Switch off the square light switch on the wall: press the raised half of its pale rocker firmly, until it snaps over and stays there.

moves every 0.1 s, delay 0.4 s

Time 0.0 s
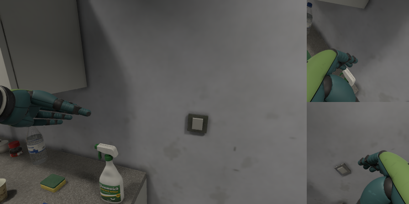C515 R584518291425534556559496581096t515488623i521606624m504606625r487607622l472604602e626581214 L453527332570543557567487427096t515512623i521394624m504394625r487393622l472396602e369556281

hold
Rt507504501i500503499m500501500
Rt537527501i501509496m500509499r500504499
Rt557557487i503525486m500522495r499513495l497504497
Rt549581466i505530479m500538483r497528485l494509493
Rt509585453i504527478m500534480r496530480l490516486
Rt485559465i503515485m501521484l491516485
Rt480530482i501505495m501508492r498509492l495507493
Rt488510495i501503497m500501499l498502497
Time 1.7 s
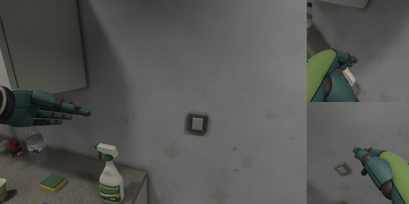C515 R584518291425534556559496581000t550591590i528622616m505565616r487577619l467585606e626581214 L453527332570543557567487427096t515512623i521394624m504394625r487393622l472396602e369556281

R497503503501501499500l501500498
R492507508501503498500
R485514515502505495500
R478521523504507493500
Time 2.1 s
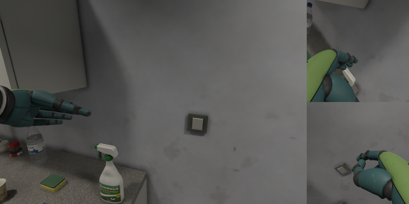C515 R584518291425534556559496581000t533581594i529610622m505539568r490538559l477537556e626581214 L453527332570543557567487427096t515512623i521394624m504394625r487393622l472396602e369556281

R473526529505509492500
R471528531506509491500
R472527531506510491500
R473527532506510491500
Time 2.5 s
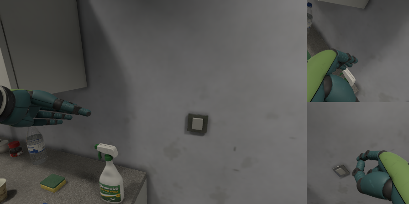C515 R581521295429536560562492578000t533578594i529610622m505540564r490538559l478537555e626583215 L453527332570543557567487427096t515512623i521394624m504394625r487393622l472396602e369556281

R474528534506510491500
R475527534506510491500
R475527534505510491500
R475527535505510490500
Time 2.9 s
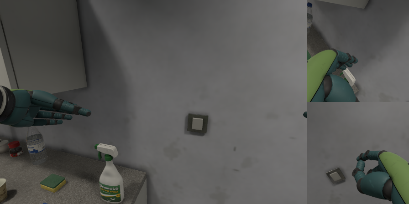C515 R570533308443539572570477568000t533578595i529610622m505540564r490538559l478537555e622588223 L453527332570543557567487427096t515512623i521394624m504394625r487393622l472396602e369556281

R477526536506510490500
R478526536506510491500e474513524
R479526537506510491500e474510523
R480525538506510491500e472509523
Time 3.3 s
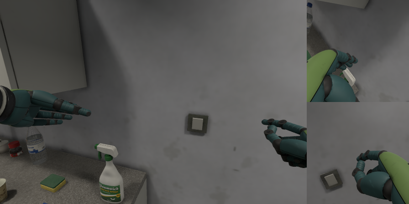C515 R559545323459539582574462555000t533578595i529610622m505540564r490538559l478537555e613595236 L453527332570543557567487427096t515512623i521394624m504394625r487393622l472396602e369556281

R482524539506510491500e471508522
R483524540506510491500e470506522
R485523541506510491500e470503521
R488521540505510491500e475491522
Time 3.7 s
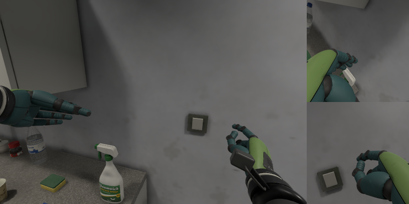C515 R549557340478537590575447540000t533578595i529610622m505540564r490538559l478537555e601601247 L453527332570543557567487427096t515512623i521394624m504394625r487393622l472396602e369556281

R491516534504508492500e484480521
R495510524503505495500e491478516
R498505513502503497500e495485510
R499502505e498494504
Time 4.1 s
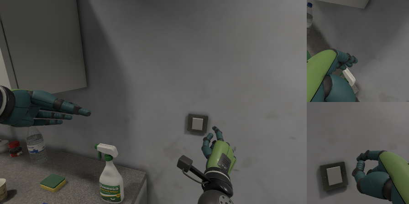C515 R543567358496530595571434524000t533578595i529610622m505540564r490538559l478537555e589603256 L453527332570543557567487427096t515512623i521394624m504394625r487393622l472396602e369556281

Re500498501
hold
hold
R499500506e498495503
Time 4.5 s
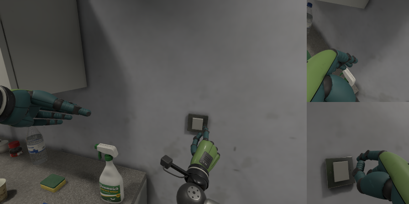C515 R540572369507525597567427514000t533578595i529610622m505540564r490538559l478537555e584595263 L453527332570543557567487427096t515512623i521394624m504394625r487393622l472396602e369556281

R497500515e494485509
R496501523e491477513
R496501528e486475515
R499500528e484483512
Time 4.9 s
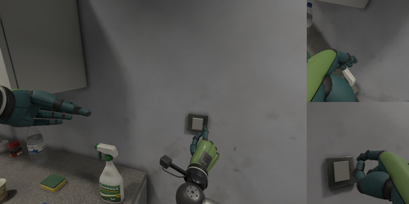C515 R540572369507525597567427514000t533578595i529610622m505540564r490538559l478537555e584595264 L453527332570543557567487427096t515512623i521394624m504394625r487393622l472396602e369556281

R501500524e485491509
R503500519500500501500
R503500514
R503500511
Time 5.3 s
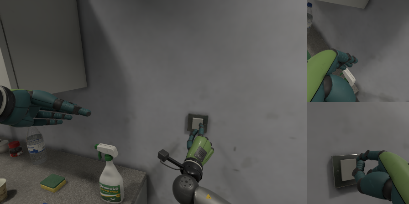C515 R539573380507525597566427514000t533578595i529610622m505540564r490538559l478537555e578585270 L453527332570543557567487427096t515512623i521394624m504394625r487393622l472396602e369556281

R503500510
R504501511
R505502513
R506502513
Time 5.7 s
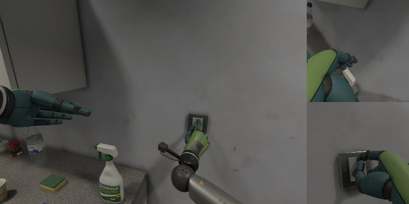C515 R540573387507525597567427514000t533578595i529610621m505540564r490538559l478537555e574584272 L453527332570543557567487427096t515512623i521394624m504394625r487393622l472396602e369556281

hold
Ri504500500
Ri504499500
Ri505499500
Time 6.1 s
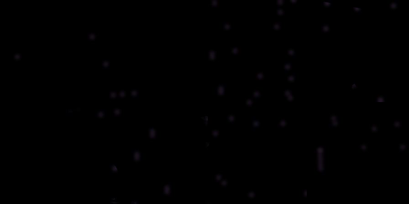C515 R540572389509522597567426510000t533578595i526609622m505540564r490538559l478537555e572584273 L453527332570543557567487427096t515512623i521394624m504394625r487393622l472396602e370556282

R505503504
R501503494
R495502479e519501492
R489500463i499499501e523503490
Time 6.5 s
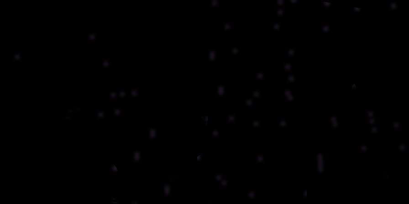C515 R540572389510520597567426509000t533578595i527611621m505540564r490538559l478537555e571584274 L453527332570543557567487427096t515512623i521394624m504394625r487393622l472396602e370556282

R486500455i498500500e522507489
R486501455i498500500e517509489
R488500462i498500500e512507492
R492500472e508505494
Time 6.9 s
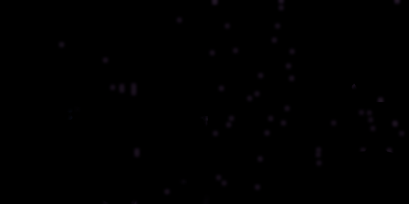C515 R539573385508524597567427512000t533578595i532610621m505540564r490538559l478537555e575585271 L453527332570543557567487427096t515512623i521394624m504394625r487393622l472396602e369556281

R496501484
R498500493
hold
hold
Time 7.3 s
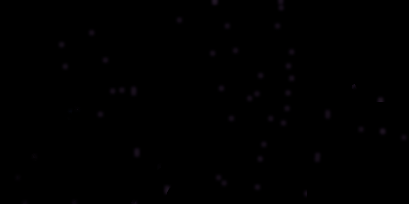C515 R533573367507525597567427514000t533578595i529610621m505540564r490538559l478537555e582588267 L453527332570543557567487427096t515512623i521394624m504394625r487393622l472396602e369556281

R500500500
hold
hold
hold
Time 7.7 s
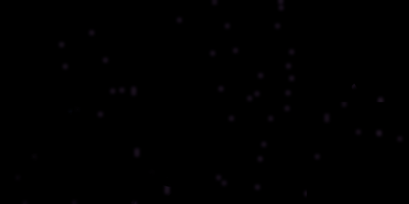C515 R532573362507525597567427514000t533578595i529610621m505540564r490538559l478537555e583589266 L453527332570543557567487427096t515512623i521394624m504394625r487393622l472396602e369556281

hold
hold
hold
hold
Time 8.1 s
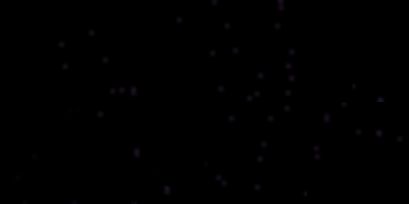C515 R532573362507525597567427514000t533578595i529610621m505540564r490538559l478537555e583589266 L453527332570543557567487427096t515512623i521394624m504394625r487393622l472396602e369556281

hold
hold
hold
hold
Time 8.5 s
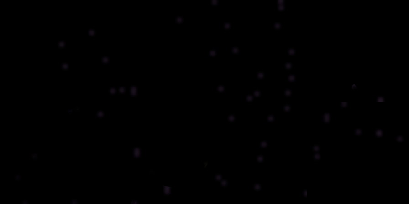C515 R532573362507525597567427514000t533578595i529610621m505540564r490538559l478537555e583589266 L453527332570543557567487427096t515512623i521394624m504394625r487393622l472396602e369556281

done
